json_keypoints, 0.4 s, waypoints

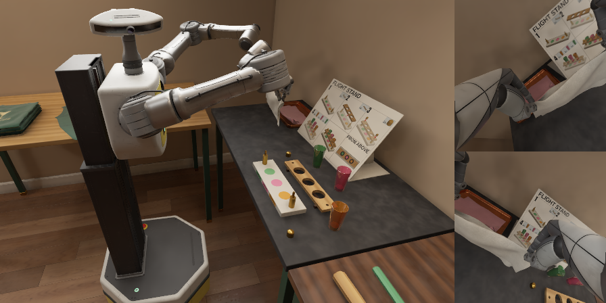R 642 111 213, 1 0 -100, 100 -4 1, 0, tips 18 48 132, 17 61 137, 7 49 68, -11 46 60. L 648 315 212, 0 0 -100, -100 3 0, 0, tips 18 -44 132, 18 -60 134, 7 -49 68, -12 -47 60. Base. Camera 207 -987 670, 15 83 -54, 98 -17 0
{"right": {"points": [641.4, 110.7, 332.5, 632.2, 111.6, 212.5, 652.2, 110.8, 212.6], "thumb": [18.3, 48.3, 132.2], "index": [17.1, 61.4, 137.0], "middle": [7.1, 48.8, 67.7], "ring": [-10.7, 46.3, 60.3]}, "left": {"points": [647.6, 314.9, 331.8, 638.2, 315.5, 211.8, 658.2, 314.9, 211.9], "thumb": [17.6, -44.2, 132.4], "index": [17.9, -59.6, 133.8], "middle": [7.3, -48.5, 67.6], "ring": [-11.5, -47.0, 60.1]}, "base": [0.0, 0.0, 0.000]}

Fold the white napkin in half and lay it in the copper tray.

{"right": {"points": [639.8, 110.2, 333.5, 630.8, 111.0, 213.5, 650.7, 110.2, 213.6], "thumb": [23.2, 84.6, 109.7], "index": [28.5, 10.4, 104.9], "middle": [7.1, 48.2, 67.8], "ring": [-10.7, 46.0, 60.4]}, "left": {"points": [645.9, 314.2, 332.9, 636.6, 314.7, 212.9, 656.6, 314.2, 213.0], "thumb": [22.6, -81.6, 111.2], "index": [25.8, -22.4, 110.7], "middle": [7.2, -48.5, 67.9], "ring": [-11.1, -46.3, 60.4]}, "base": [8.4, 4.0, 0.006]}
